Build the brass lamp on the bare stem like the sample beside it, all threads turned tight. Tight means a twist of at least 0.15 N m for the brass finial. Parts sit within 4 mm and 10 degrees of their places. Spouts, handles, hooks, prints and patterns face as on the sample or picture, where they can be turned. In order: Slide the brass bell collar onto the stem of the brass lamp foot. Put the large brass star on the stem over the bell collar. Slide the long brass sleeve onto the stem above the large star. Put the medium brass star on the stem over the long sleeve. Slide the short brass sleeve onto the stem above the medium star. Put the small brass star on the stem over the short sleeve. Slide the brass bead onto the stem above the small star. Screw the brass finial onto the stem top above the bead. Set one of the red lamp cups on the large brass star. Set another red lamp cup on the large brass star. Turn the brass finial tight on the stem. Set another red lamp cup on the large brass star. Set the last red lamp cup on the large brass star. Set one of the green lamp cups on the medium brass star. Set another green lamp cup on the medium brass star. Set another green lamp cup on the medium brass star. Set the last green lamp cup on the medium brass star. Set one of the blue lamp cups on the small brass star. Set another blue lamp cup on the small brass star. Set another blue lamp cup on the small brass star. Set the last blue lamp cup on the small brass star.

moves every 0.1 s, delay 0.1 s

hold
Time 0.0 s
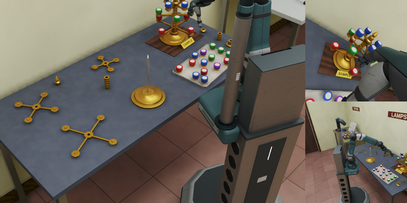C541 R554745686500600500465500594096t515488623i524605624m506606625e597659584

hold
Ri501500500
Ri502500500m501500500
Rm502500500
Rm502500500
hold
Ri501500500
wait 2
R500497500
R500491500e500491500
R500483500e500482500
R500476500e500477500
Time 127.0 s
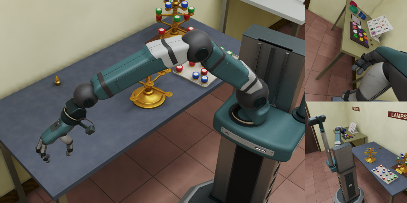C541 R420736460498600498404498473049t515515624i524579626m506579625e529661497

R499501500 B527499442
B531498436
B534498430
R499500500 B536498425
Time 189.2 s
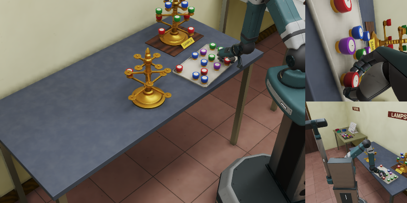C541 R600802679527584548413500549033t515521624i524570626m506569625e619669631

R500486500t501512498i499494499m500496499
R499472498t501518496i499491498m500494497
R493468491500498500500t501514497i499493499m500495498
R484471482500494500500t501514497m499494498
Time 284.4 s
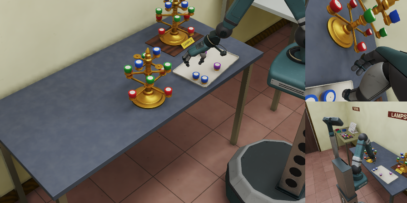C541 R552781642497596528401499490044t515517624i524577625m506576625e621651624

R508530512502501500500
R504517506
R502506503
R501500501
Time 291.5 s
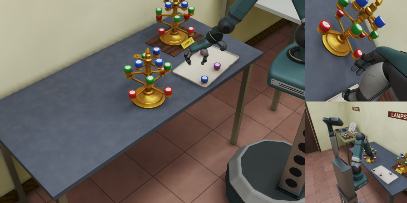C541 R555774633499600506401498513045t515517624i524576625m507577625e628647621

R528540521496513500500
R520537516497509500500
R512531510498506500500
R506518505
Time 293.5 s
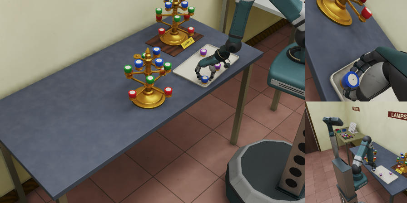C541 R566801640500600500405500531033t515522624i524571626m507570626e610662630

R499473500t501512497i500493498
R491463500500499500500t500513497i499491498m500492497
R480460501t501514497m500492498
R467462501500498500500t501516496i499491498m500492498
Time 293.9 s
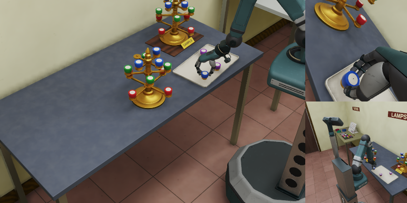C541 R564789640500600500405500530030t515524624i524570625m506569625e621652626

R459465501500497500500t501519495i499490498m500491497
R455468500500497500500
R454469500500497500500
R453470500t502519495
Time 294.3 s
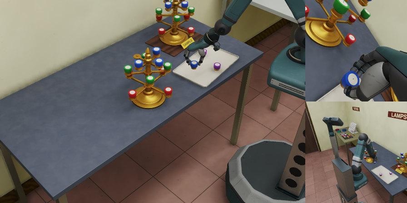C541 R549777641500600500404500527030t515524624i524570625m507568625e624650624

R453470500500498501500
R453471500500498501500
R453471500500498501500
R453471499500498501500
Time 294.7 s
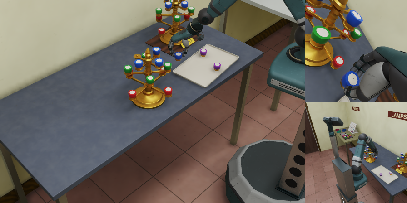C541 R526762641500600500403500523030t515524624i524570625m507568625e619653623

R453471498500498501500
R453471497500497500500
R453471494500497500500
R454473487500497501500
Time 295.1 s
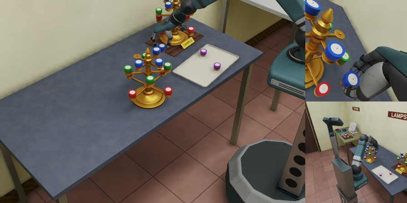C541 R506750641501600500402501520030t515524624i524570625m507568625e611659623

R456476479500496501500
R461481470500494501500
R466487463500493501500
R476497466500494501500
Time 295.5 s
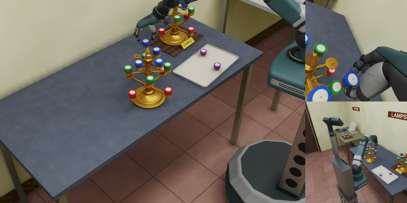C541 R489741631501600500401501513030t515524624i524570625m507568625e602669619

R485506475500496501500
R493506487
R498502495
hold
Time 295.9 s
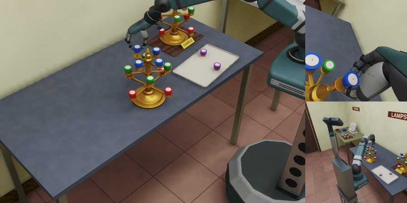C541 R483743622500600500400500508030t515524624i524570625m507568625e598673617

hold
R499505500
R499510500
R499511500
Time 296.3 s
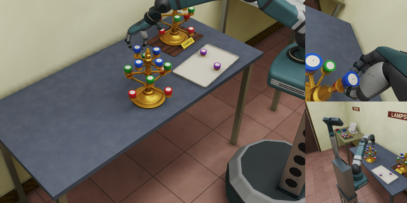C541 R483744622500600500400500508030t515524624i524570625m507568625e598673617

R500509499
R501506499t503519495m499492498
R500502500
hold
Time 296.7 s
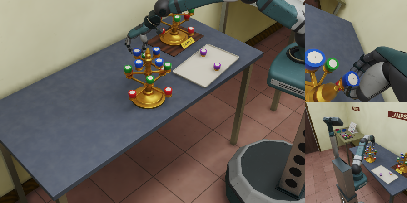C541 R482747622500600500400500508030t515524624i524570625m506569625e597674617

hold
Rt502515497i499492498m500494498
R500500500t501505499i500497499m500498499
Rt500499500i500501500m500501500
R500497500t500497500i500503500m500503500
R500488500t500495500i500505500m500505500
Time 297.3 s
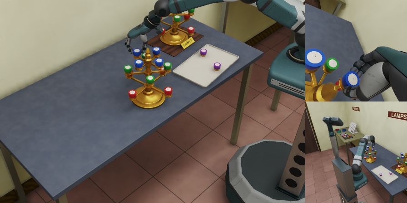C541 R482747622500600500400500508032t515523624i524571625m506570625e597674617

R502477500t500490500i500510500m500511500
R508470500t500492500i500507500m500508500
R515467500t500495500
R525465499t500499500
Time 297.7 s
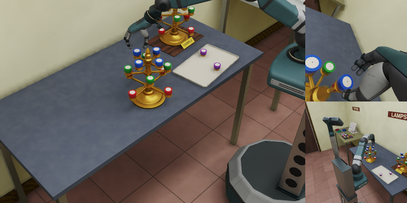C541 R484738622500600500400500508050t515514624i524579625m506579625e602668617

R534462499
R538462498
R538464498
R533470498
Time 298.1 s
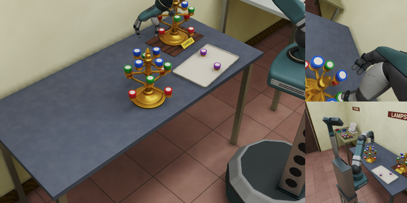C541 R496724621499600500400499508050t515514624i524580625m506579625e613657616

R526477499
R514488500
R504497500
R500500500
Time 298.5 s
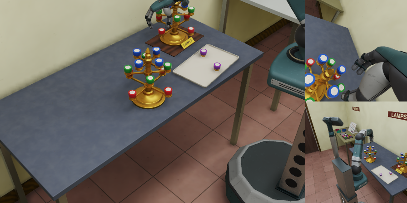C541 R508714620499600500400499508050t515514624i524580625m506579625e624649615

hold
hold
hold
hold
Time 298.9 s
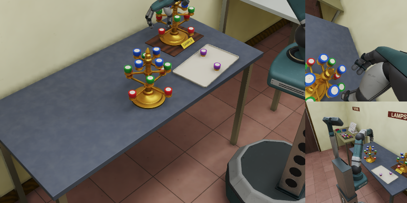C541 R508714620500600500400500508050t515514624i524580625m506579625e624649615

hold
R500500500
hold
hold
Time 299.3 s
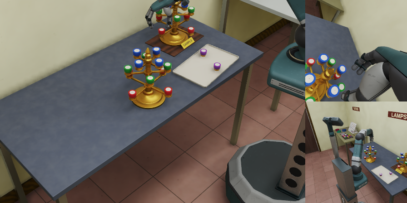C541 R507714620500600500400500508050t515514624i524580625m506579625e624649615

hold
hold
hold
hold
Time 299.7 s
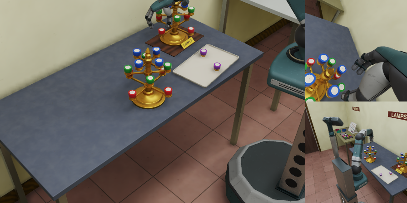C541 R507714620500600500400500508050t515514624i524580625m506579625e624649615

done
